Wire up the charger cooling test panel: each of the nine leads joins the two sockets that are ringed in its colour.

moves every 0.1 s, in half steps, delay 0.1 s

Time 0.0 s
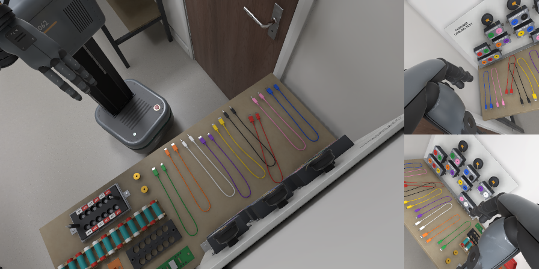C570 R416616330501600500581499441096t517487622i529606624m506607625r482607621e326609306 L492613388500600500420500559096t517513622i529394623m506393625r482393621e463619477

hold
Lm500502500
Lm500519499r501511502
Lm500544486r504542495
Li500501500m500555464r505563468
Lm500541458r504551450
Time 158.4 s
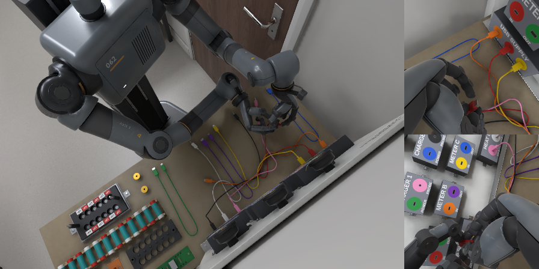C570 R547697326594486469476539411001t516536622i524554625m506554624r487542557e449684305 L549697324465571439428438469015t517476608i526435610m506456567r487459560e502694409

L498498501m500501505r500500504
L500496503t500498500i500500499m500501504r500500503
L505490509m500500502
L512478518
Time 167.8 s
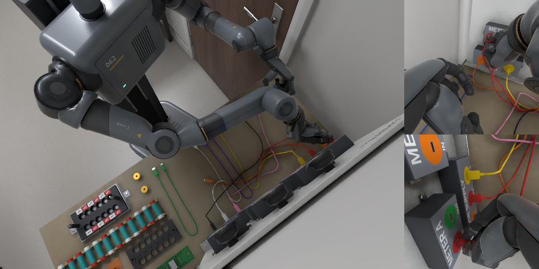C570 R586693312597512480487599495001t515537622i524554625m506554624r486543556e459669304 L550697351480575437404497528015t517475607i526432609m506456575r487460567e480696451

R514498476507502487500i498470484m500476485
R516494472507502487500
R515494473505500491500t510546470
R512494480i497469484m500475484
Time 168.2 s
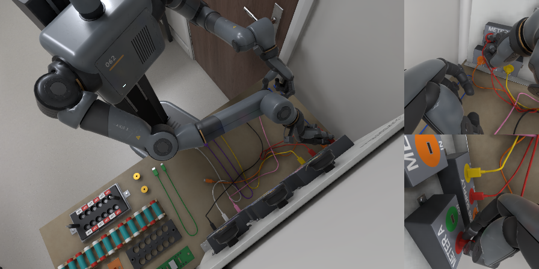C570 R587693311598506480493600500001t514537622i524554625m506554624r486543556e458671302 L550697351480575437404497528015t517475607i526432609m506456575r487460567e480696451

R507496489
R502500499
R497500505499502498500
R497500505
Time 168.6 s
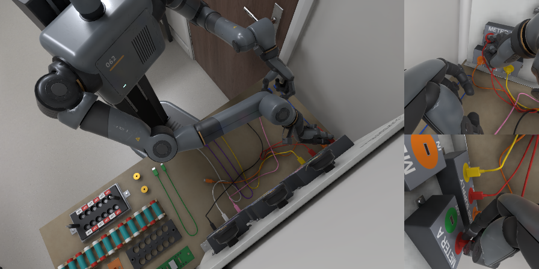C570 R587694311598505480495600501001t514537622i524553626m506554624r486543556e457672302 L550697351479575437404497528015t517475607i526432609m506456575r487460567e480696451

Rt511548470m500474484 L498500501
R498498504
L500498503
L500498503
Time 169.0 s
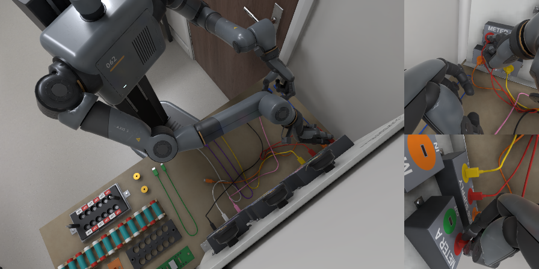C570 R586694312598505479495600501001t514537623i524553626m506554625r486543556e457672302 L550698351479575437404497528015t517475607i526432609m506456575r487460567e480696451

Rt511548471i498472486
Rt508537481i498479490m500482489r500499503
Rt504512495i500500498m500499496r500497506
R500500503t503492500i501506498m500511499r500499507
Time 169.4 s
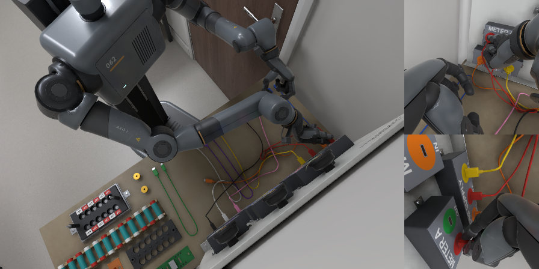C570 R586694312598505479495600501001t514537623i524554626m506555625r487542558e457672302 L550697351479575437404497528015t517475607i526432609m506456575r487460567e480696451

R498502501t502489501i501512499m500512500r500498507
R493504501t502488501i501514499m500512500r500500507 L499500498
R484500500i501509500m500505500r500500506 L496500495
R467498503500502500500t500498500i500502500m500501500e480512472 L484502490501506494500
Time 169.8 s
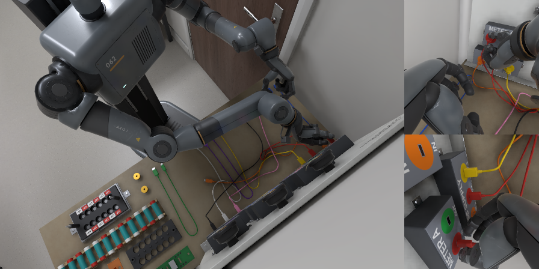C570 R586694312598505480495600501025t517526624i525567624m506568624r487540567e457673302 L550698351479575437404497528015t517475607i526432609m506456575r487460567e480696451

R448498508t499501500m500498500r500500502e471514457 L467504480501516489500
R433496509498500501500r500499500e463512443 L441508465502530483500
R424498504496496501500m500499500r500500498e454514439 L419510449503540478500
R415500486488492501500 L406514442505546473500
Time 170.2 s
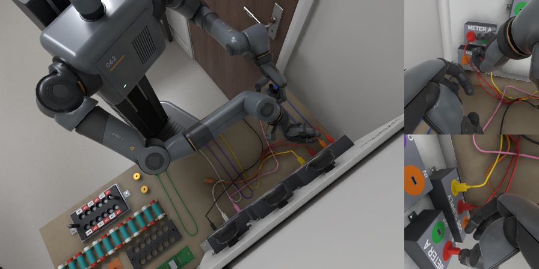C570 R574693314598505479495600499024t517526624i525567624m506567624r487540569e451675294 L541699345477578441410506543015t517475607i526432609m506456575r487460567e479696452

R404502466481488502500r500500498 L402514440503550472500
R395504448474482503500 L396514437503552472500
R388504436470480504500 L395514435505552471500
R387506431468480505500 L396516437505552471500
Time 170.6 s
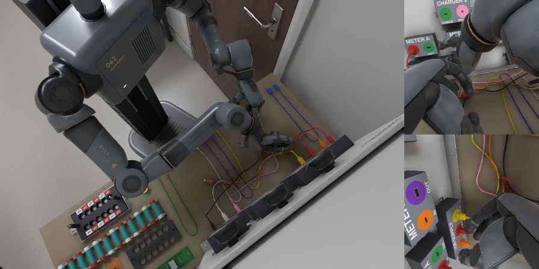C570 R553694306599504489494598483024t517526624i525567624m506567624r487540567e434679278 L519702332475585453435521573015t517475607i526432609m506456575r487460567e481695453

R388504433468478505500e379474430 L398516438503552472500
R389504435467478503500 L395516438503552472500
R387504434467478503500 L393516436503552472500
R385504433467478503500 L393516436503552472500
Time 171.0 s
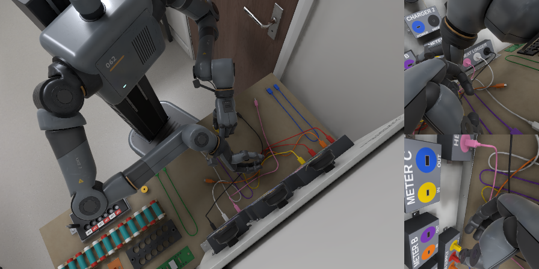C570 R528695292600506504496591460024t517526624i525567624m506567624r487540567e408673262 L496706319479591465473529592015t517475607i526432609m506456575r487460567e489695446

R389504434470478504500 L396514437503552472500
R389504434470478504500 L398514438505552471500
R391502436468478502500 L399516440505552471500
R391502436468478502500 L395516438503552472500
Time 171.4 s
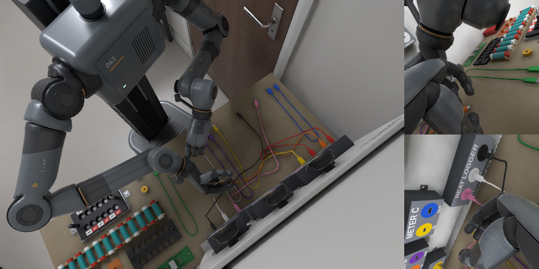C570 R504697278598511518502579439024t517526624i525567624m506567624r487540567e380655256 L474710306489596475516527595015t517475607i526432609m506456575r487460567e499696428

R393502436470480504500 L392516438503552472500
R413502449475482504500e436408528 L393516439503550472500
R439504464481486502500 L401518443505548473500
R467502480490492500500 L423528454504538479500
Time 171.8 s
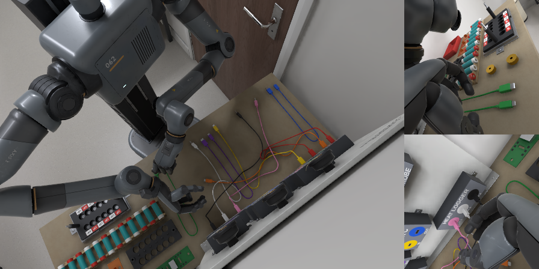C570 R483697266594518528510566425024t517526624i525567624m506567624r487540567e361633260 L451714293502598479556516581015t517475607i526432609m506456575r487460567e503693403

R489500493 L447534468502526486500
L472530484499514493500
L491522495
hold
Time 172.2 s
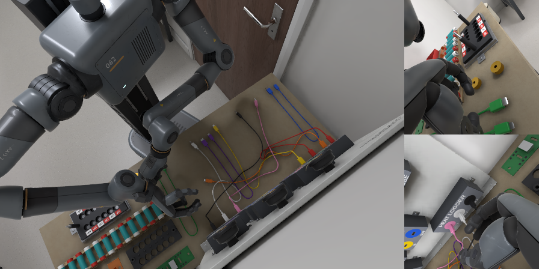C570 R480698265594519530511563424024t517526624i525567624m506567624r487540567e359628262 L441720287508598480570509571015t517475607i526432609m506456575r487460567e501689388

R500500500 L500504500
hold
hold
L493502511500502500500
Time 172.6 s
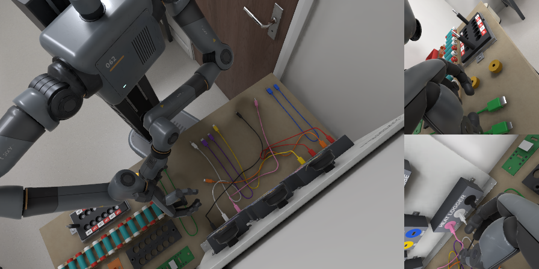C570 R480698265594519530511563424024t517526624i525567624m506567624r487540567e359628262 L441722287508598480570509571015t517475607i526432609m506456575r487460567e500690389

L483508524500506500500
L476516537500508500500
L474522541501508502500
L481528528
